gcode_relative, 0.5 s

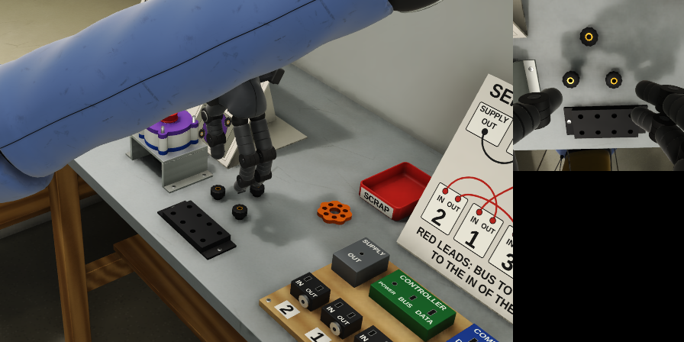R 612 -195 96, 1 1 -100, -21 -98 -1, 74, tips 0 -49 177, 15 47 178, -15 47 179. Camera -159 -977 832, 60 57 -56, 71 -70 5

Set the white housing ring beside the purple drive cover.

G91 G1 X3.9 Y104.5 Z56.6 A0.0 B0.0 C3.1 S96.0
M100 (thumb) 0.0 -2.5 0.0
M100 (index) 0.0 2.4 0.1
M100 (middle) 0.0 2.4 0.1
